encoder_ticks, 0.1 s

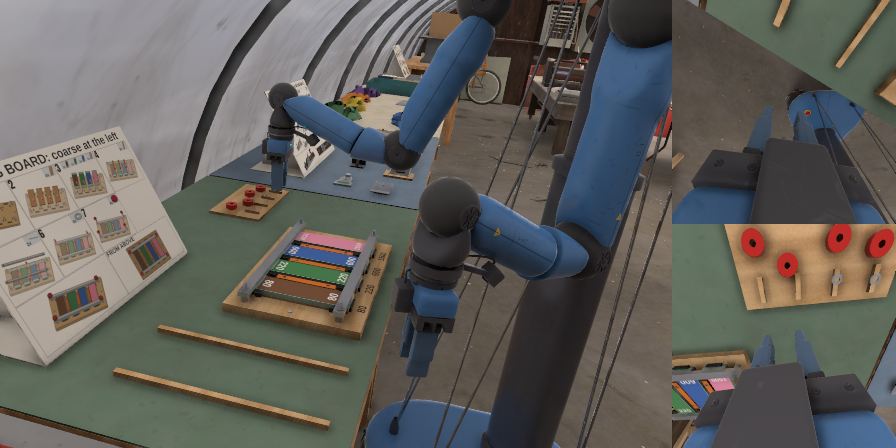R joints 35 15 97 1 -112 -9, 443 -463 91, 1 1 -100, -43 -90 -1, 32. L joints 14 -3 120 0 -113 -27, 401 297 94, 6 1 -100, -21 -98 -3, 32. Torso joints 709. Base. Camera 713 822 530, -30 -87 -38, -95 29 9
2441,2219,3148,2054,779,1947,32,2211,2012,3411,2048,762,1745,32,709,0,0,2048

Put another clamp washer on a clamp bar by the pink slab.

2506,2287,3045,2047,813,1901,32,2210,2012,3411,2048,762,1746,32,709,0,0,2048
